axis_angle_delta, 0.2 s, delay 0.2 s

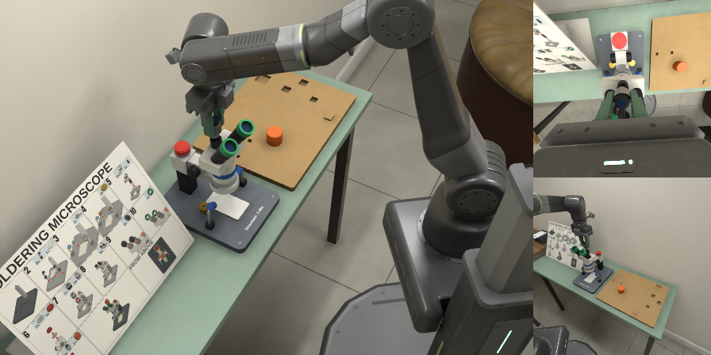R 266 499 271, 0 0 -100, 80 -60 0, 29. Base. Camera -688 505 1236, 63 -8 -77, -13 -99 -1

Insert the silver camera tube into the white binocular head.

position: 0.1 -0.1 -0.6; rotation: 0.83 0.54 -0.14 0.2; gripper: 1.9
